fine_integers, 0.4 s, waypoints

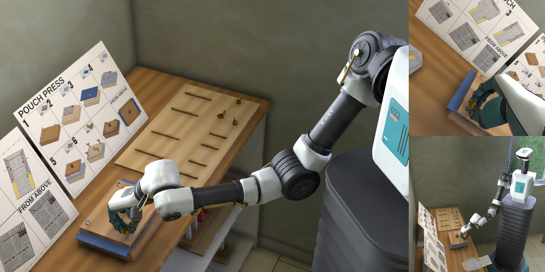R 563 -313 880, 0 0 -100, 76 -65 0, 7, tips 16 35 124, 23 57 125, 6 57 125, -10 43 56, -22 42 51. Base. Camera 688 710 2001, -24 -73 -63, -95 32 -1
56313,-31270,87950,28500,13186,-36,736,1551,3474,12424,2324,5714,12487,607,5707,12502,-1039,4315,5571,-2207,4202,5098,0,0,0

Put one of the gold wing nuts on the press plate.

56244,-31279,86516,28551,13217,67,0,1555,4239,12206,2282,5379,12376,585,5124,12216,-1061,4347,5547,-2167,4201,5106,-7,-10,4
